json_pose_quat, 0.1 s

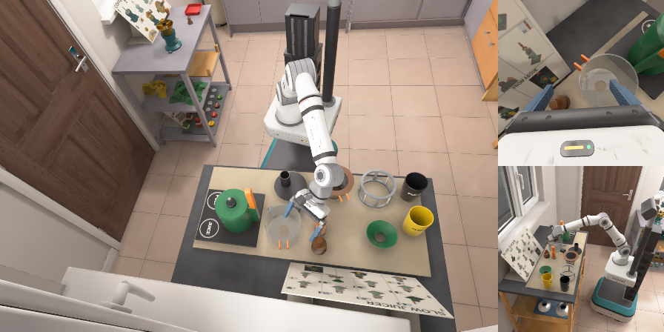R 698 264 148, 53 -26 -80, -41 -91 2, 110. Camera 1062 407 1153, -44 -34 -83, -39 91 -16
{"arm": {"position": [0.698, 0.264, 0.148], "rotation": [0.075, 0.929, -0.199, 0.304], "gripper": 0.110}}

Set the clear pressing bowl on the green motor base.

{"arm": {"position": [0.701, 0.263, 0.136], "rotation": [0.070, 0.928, -0.200, 0.307], "gripper": 0.070}}
